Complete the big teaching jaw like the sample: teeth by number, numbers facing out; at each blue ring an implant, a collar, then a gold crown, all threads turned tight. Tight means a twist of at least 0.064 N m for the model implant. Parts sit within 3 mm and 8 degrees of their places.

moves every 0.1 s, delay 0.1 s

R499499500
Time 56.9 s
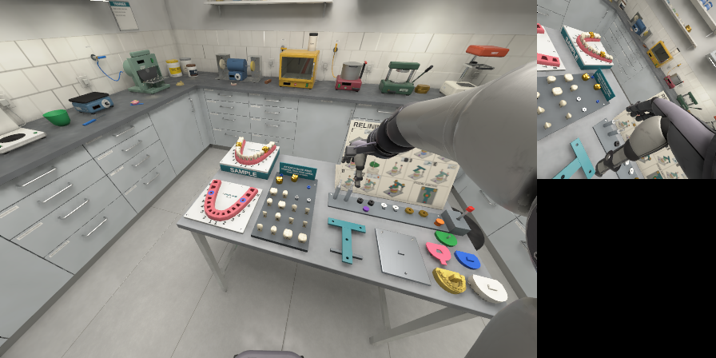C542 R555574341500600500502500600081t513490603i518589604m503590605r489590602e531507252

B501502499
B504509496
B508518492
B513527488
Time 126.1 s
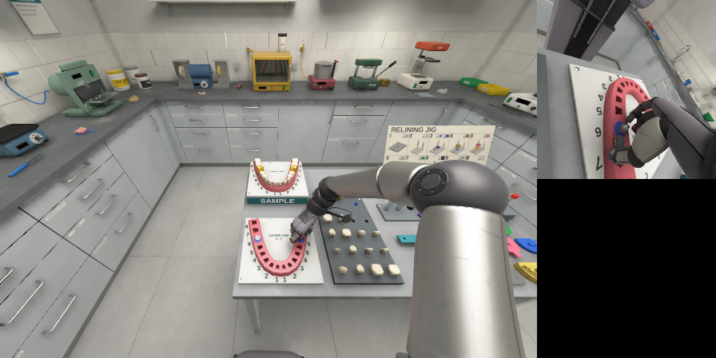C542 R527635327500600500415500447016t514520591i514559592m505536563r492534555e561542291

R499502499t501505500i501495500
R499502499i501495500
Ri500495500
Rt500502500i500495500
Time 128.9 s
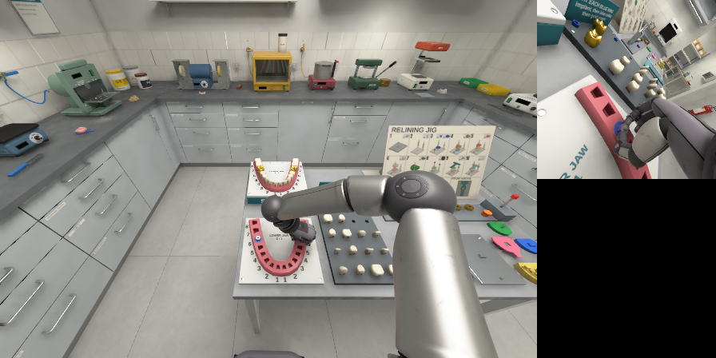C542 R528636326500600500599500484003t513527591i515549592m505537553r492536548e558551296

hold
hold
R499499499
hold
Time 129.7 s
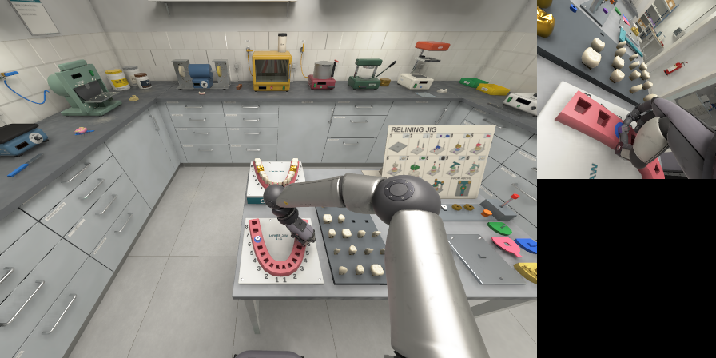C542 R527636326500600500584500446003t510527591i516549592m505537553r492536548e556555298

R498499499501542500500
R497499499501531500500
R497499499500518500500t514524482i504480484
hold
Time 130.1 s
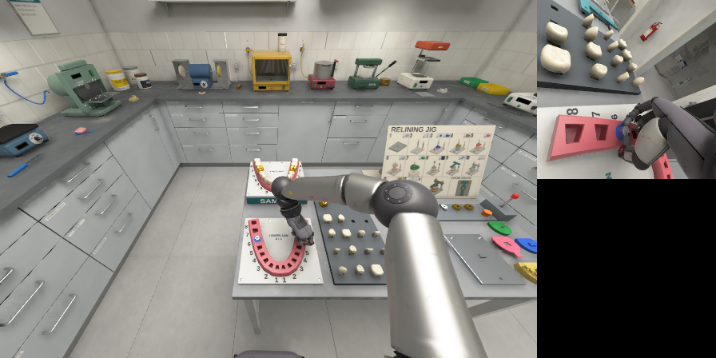C542 R527636326500600500556500417003t505528590i516548592m505538553r491537547e556558298

hold
Rt517524482
hold
R496499499501501501500t510514493i501489493
R496498499t499500500i500499500
Rt500498500i500501500
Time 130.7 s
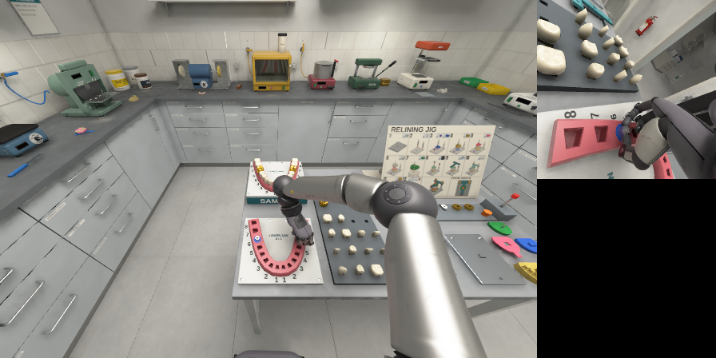C542 R527636326500600499553499415003t505528591i517548592m505538553r491537547e557558298

R497498499t499496500i499503500
Rt500495500i500504500
Rt502493500i499508499m500499502r500499502
R500494500t506494500i498508499m500499506r500499504
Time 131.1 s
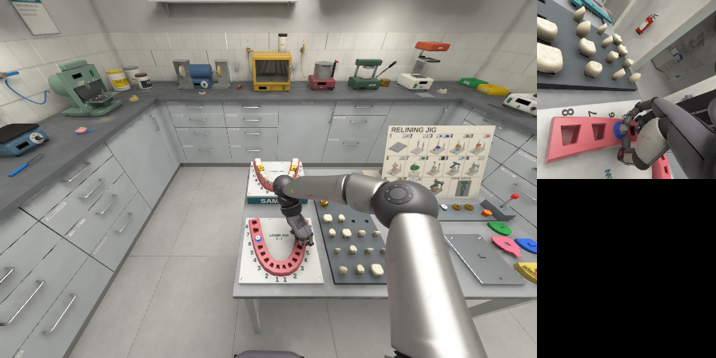C542 R527636326500600500553500415008t504524591i517552592m505538553r491537547e557558299

R500485500t507497500m500498506r500499504
R500475499t506499500i498502500m500499506r500499505
R499470499t504500500m500500504r500499504
R499473499m500500503r500499504
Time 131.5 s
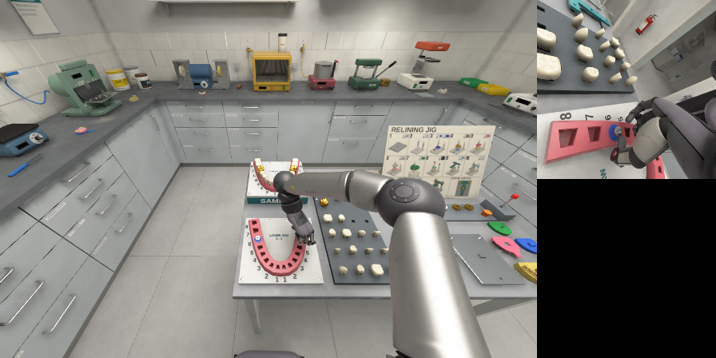C542 R527631326499600500553500415015t512520591i514558592m505536559r492535552e558556298

R499483499t502501500m500500502
hold
hold
hold
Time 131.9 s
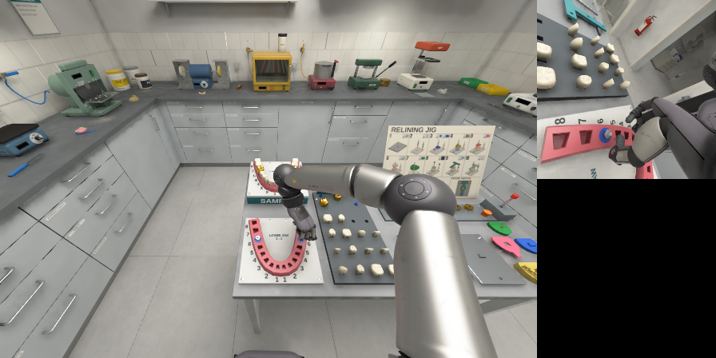C542 R527625326499600500553500415014t514521591i514558592m505536562r492534555e559553296

hold
Rt500499501i500501502
Rt501495507i499507508
Rt500484513i498519513
Rt499474512i499525510
Rt500474506i500520504
Rt499483500i501512499
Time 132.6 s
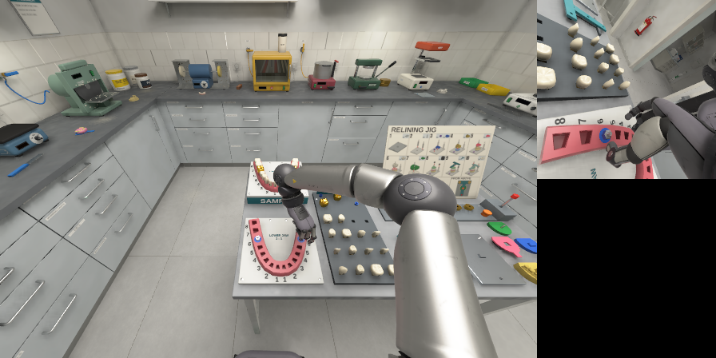C542 R527625326499600500553500415037t514507603i512577605m505536562r492534555e559553296

hold
hold
Rt499499500
Ri500501500
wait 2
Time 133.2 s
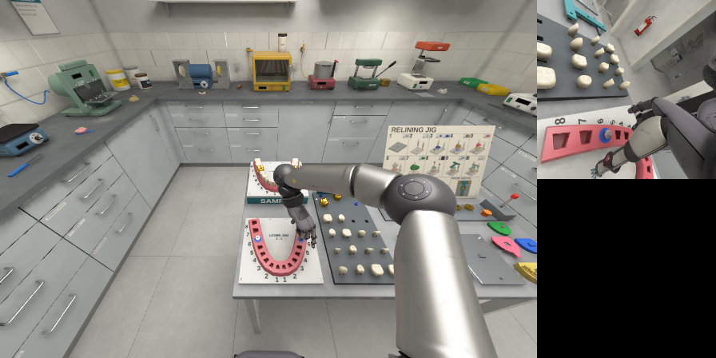C542 R527625326499600500553500415061t513489603i513589604m505536562r492534555e559553296

R505497509501493498500t500503501i500493502
R511495521503485496500t500511501i500488501
R519495535505477494500t500511501i500490501
R524497544506471493500t500512500i500488500
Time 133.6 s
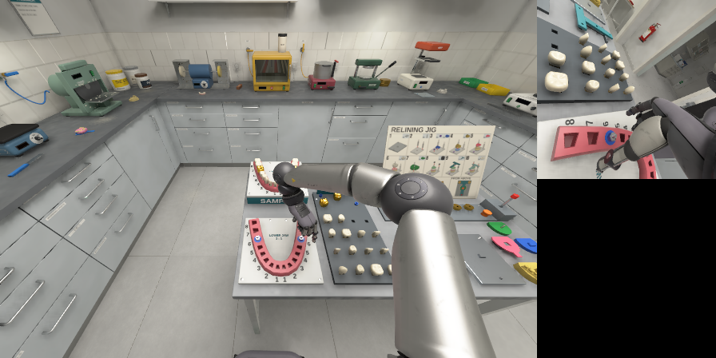C542 R529625330502600502561500420050t513496605i513580605m505536562r492534555e558553297

R528498550508468493500t500511500i500488500
R530499552509467493500t500512500i500488500
R531499553510467493500t500513500i500488500
R531499554510466494500t500511500i500490500
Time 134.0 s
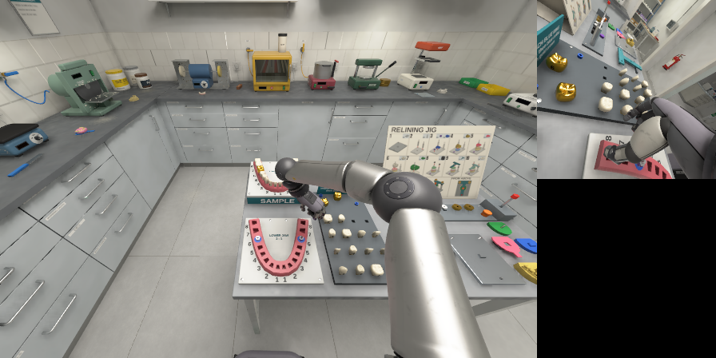C542 R539624347507599512584501446029t513510605i513567605m505536562r492534555e555553298

R531499554510466495500t500509500i500495500
R532499554511466496500t500500499i500496500
R530502551511466498500t501514496i502482495m500500499r500500499
R528505545511468499500t500501500i500497500m500500501r500500501
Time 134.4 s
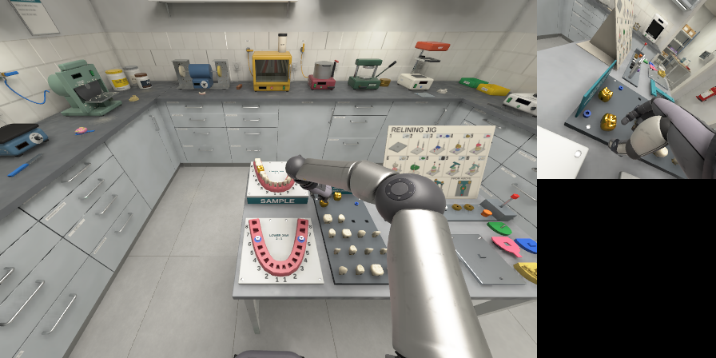C542 R549624365505597525598500482017t513518604i513559605m505536562r492534555e556553297

R519513531508476499500t501515497i501487496m500500499r500500499
R510518516505485500500t500496502i499509502m500500501r500500501
R503515506503493500500
R500508501
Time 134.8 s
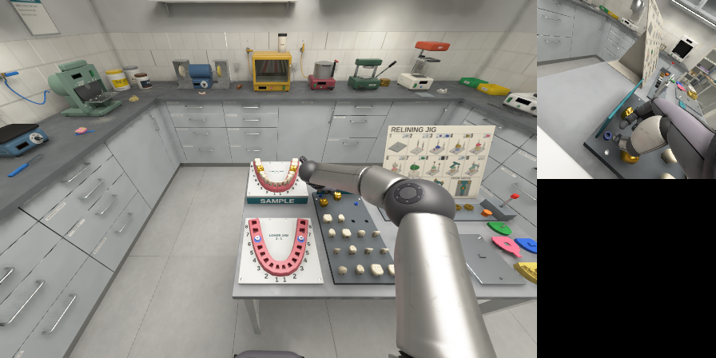C542 R555629376498594533600500507005t513526603i513551604m505536562r492534555e561556297

hold
hold
hold
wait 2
R499506502
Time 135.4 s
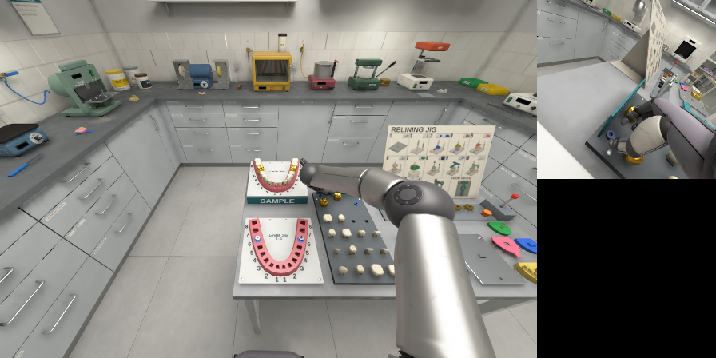C542 R555630376497594534600500508014t513521605i513558605m505536563r492534556e561557297

R499513504
R499517505
R499517503
R500511501
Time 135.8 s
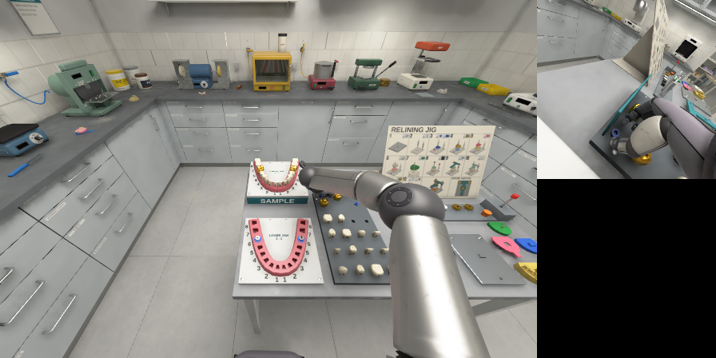C542 R555634377497594534600500508014t513521605i513558605m505536563r492534556e560559298

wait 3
R499501500t499500500
hold
hold
Rt499505500i499496500
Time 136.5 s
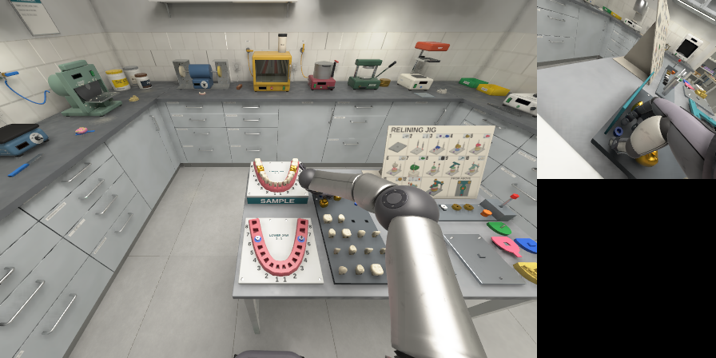C541 R555636378497594534600500508014t513521605i513558605m505536563r492534556e560561299

Rt499506500
Ri500495500
Rt500506499i501495500
Rt500506499i501495500
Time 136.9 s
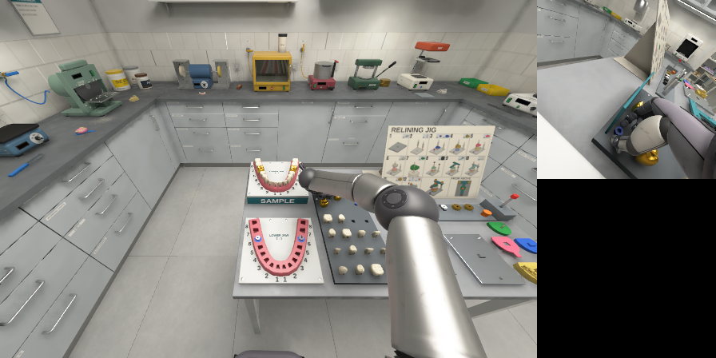C541 R555636378497594534600500508009t513524605i513554605m505536563r492534556e560561299

Rt499506500i500495500
Ri500495500
Rt499503499i500496499m500500499
R499499499t499505498i501494498m500500498r500500498
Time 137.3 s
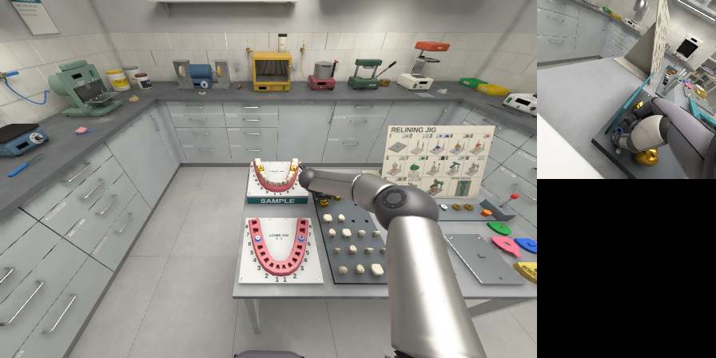C541 R555636378497594534600500508004t514527605i513551606m505536563r492534556e560561299

R499490499m500500497
R498478498t499509498i501492498r500500497
R491466493t500507499i501494499m500500497
R481463485r500500498
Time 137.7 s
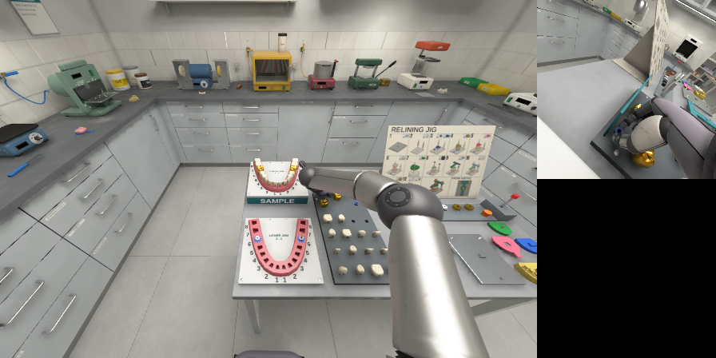C542 R555632377497594534600500508003t513528605i513549606m505536560r492534553e560560298

R467472473m500500498r500500498
R454484463i501493498
R446493456
R443497454
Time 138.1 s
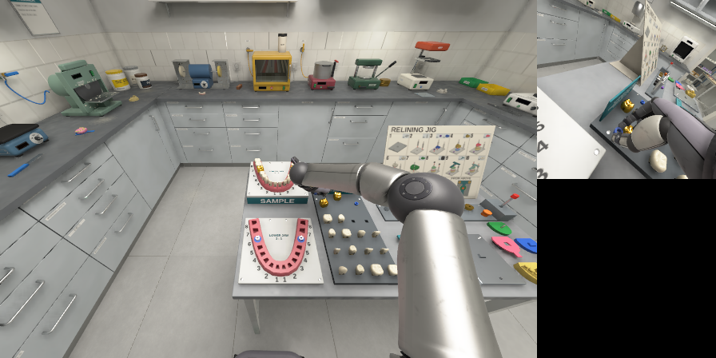C542 R544624369497594534600500508003t513528605i513550606m505536558r492534551e560551296

R442499453
R442499453
R442499453
R442499453
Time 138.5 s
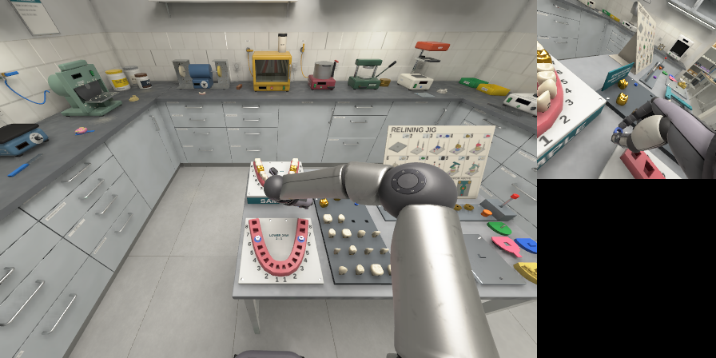C542 R525624354497594534600500508003t513528605i513549606m505536558r492534551e554546295

R442500453
R442500453
R443500454
R446501456
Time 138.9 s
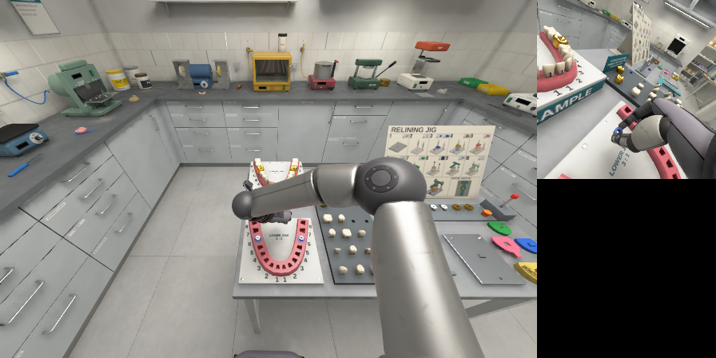C542 R506624339497594534600500508003t513527605i513549606m505536558r492534551e543544296

R456505464
R468509473
R482508484
hold
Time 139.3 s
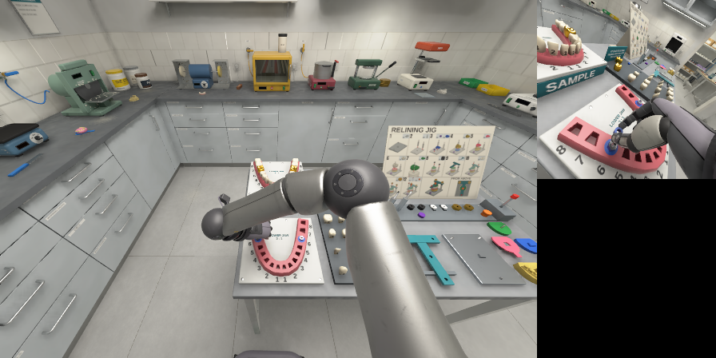C542 R492626327497594534600500508003t513527605i513549606m505536558r492534551e531545296

Rt502507498i501494498
hold
hold
hold
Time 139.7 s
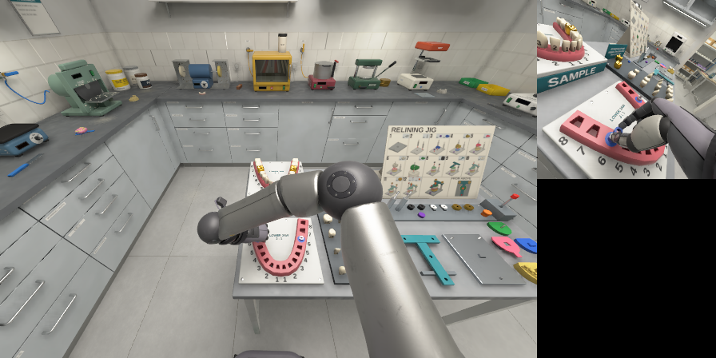C542 R491627326497594534600500508003t514528605i513549606m505536558r492534551e529546296

hold
Rt499506498
hold
R500500500
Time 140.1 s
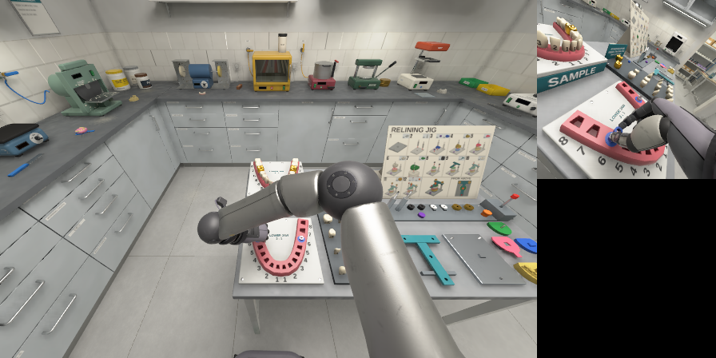C542 R491627326497594534600500508003t514528605i513549606m505536558r492534551e529546296

hold
hold
R500504499
R501508498
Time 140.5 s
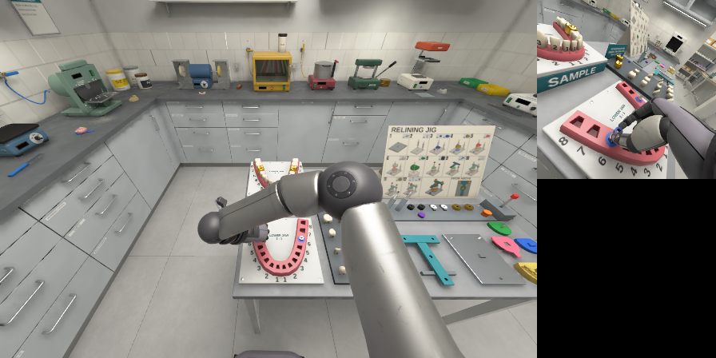C542 R491627327497594534600500508003t514528605i513549606m505536558r492534551e529546296

R501511498
R500510499
R499507499
R500504500
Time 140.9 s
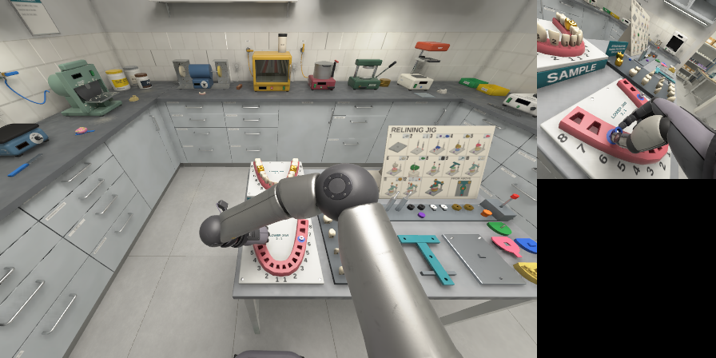C542 R491630326497594534600500509003t514527605i513549606m505536558r492534551e529548297

hold
hold
Rt499505499i500496499
R500499499t500502500i500499500
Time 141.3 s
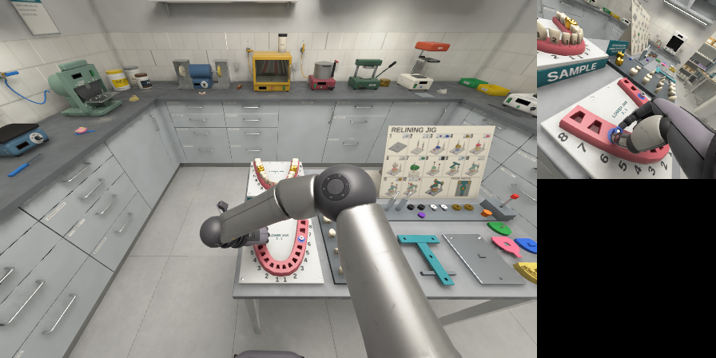C542 R491631326497594534600500509003t514527605i513549606m505536558r492534551e528548297

Rt500499500i500501500
Rt500498500i500502500
Rt500497500i500504500
R501498500500497500500t500496500i499505500
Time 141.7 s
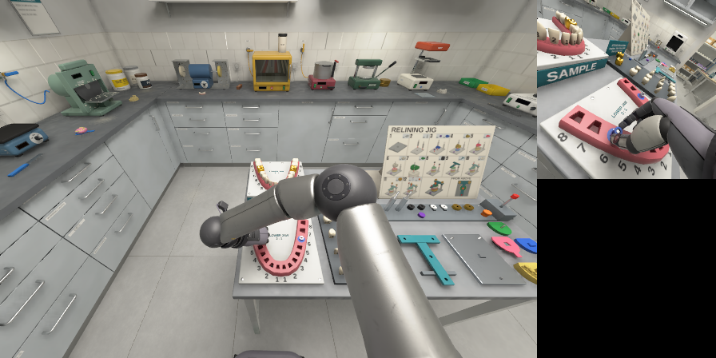C542 R491630326497594534600500508006t514525605i513550606m505536558r492534551e528548297

R505490502499482500500t499494499i499508499m500500502r500500502
R512481505498464499500t499497499r500500503
R524480510497449499500i500504500m500501503r500500504
R534485514496441498500m500500502
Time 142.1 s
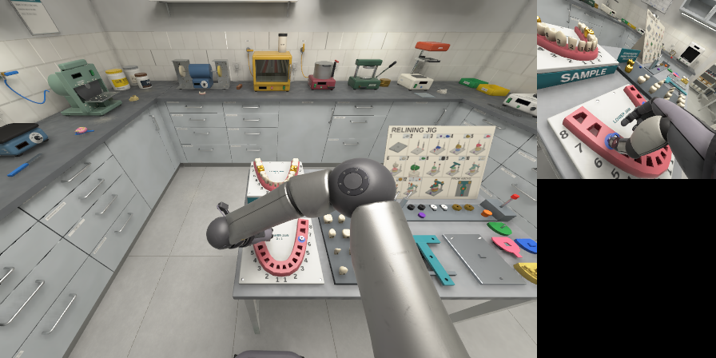C542 R494627327490594531595500532014t513520605i512558605m505536559r492534553e533545296

R542492517496437497500m500500502
R546496518497435496500e592493470
R547498518498435496500m500500502e589501463
R548499519499438495500
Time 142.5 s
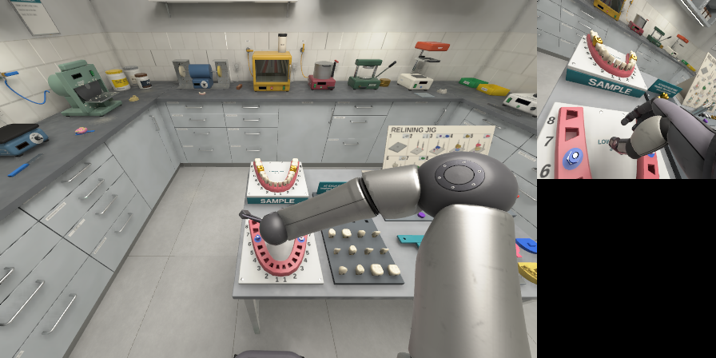C542 R507625333476596514551501586014t513520604i513559606m505536561r492534555e559538289

R551499520500453495500
R556499523500470495500
R559498525500485494500
R561498526500494494500e506490486
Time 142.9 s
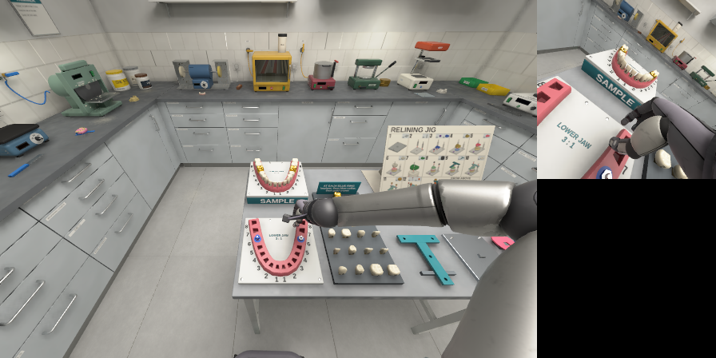C542 R524625340478597500503501600014t513520604i513559606m505536563r492534555e578537278

R562498526500498494500
R562499526500500494500e492489497
R562498527501500493500e498497499
R562498527501500493500e514513497
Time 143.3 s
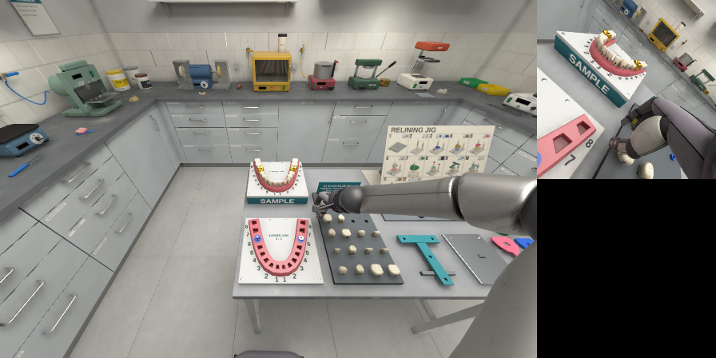C542 R545625348484599499500501600014t513520604i513559606m505536563r492534555e578534274

R563498527501500493500
R564499526500500494500
R564499525500500494500
R563500524500500493500
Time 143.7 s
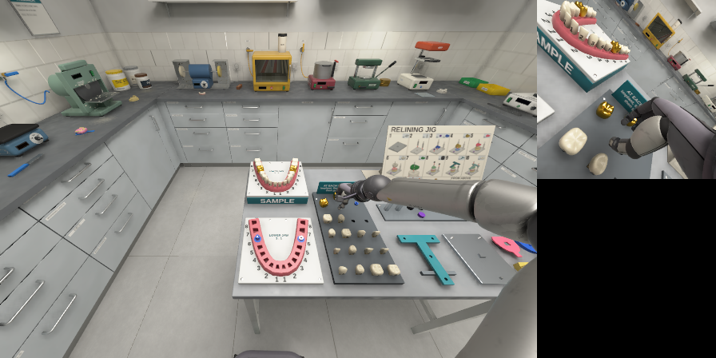C542 R566624358491600500500500600014t513520604i513559606m505536563r492534555e585540273

R561501523500500493500
R556504522500500493500
R540512515
R522518508
